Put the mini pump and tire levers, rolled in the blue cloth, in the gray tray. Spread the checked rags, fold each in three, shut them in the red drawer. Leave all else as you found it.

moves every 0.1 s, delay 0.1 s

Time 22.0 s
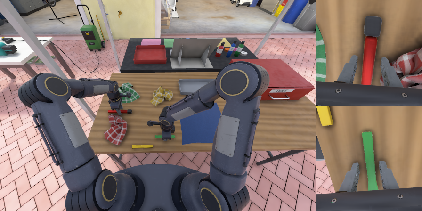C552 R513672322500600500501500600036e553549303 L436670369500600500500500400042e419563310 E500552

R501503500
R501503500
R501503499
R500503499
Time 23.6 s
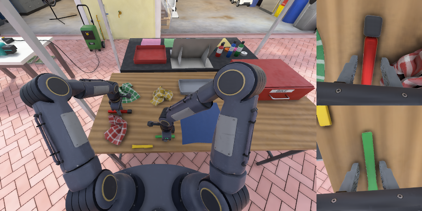C552 R513674322500600500501500600036e552550304 L435672369500600500500500400042e419564310 E500552

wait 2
R501500499499499500496 L501500499500500500496
hold
R501500500500500500500
R500499500501500501496 L500499500501500500496
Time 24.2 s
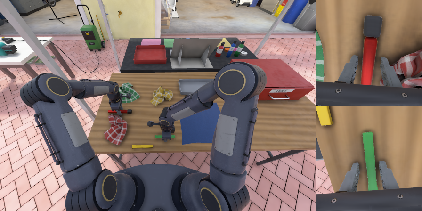C552 R513674321500600499500501600033e553550304 L435672369500600500500500400038e419564310 E500552

R500499499500500501496
R500499499500500500496 L500499499500500500496
R500500499500500500496
R500500499500500500496 L501499499500500500496
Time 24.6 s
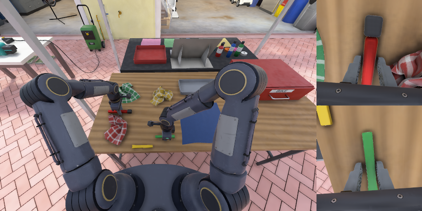C552 R513673322500600500500500600025e553550304 L435672369500600500500500400030e419564310 E500552

R501500499500500500496
R501499499500500500496 L501499499500500500496
R501499499500500500496
L500499499500500500496
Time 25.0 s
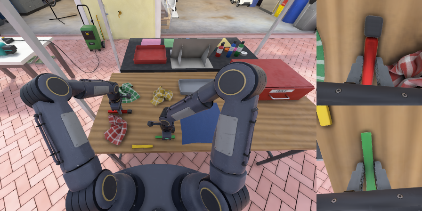C552 R513674322500600500500500600019e553550304 L435672369500600500500500400022e419564310 E500552

R500500499500500500496
L500499499500500500496
hold
hold
R501493500 L501490499
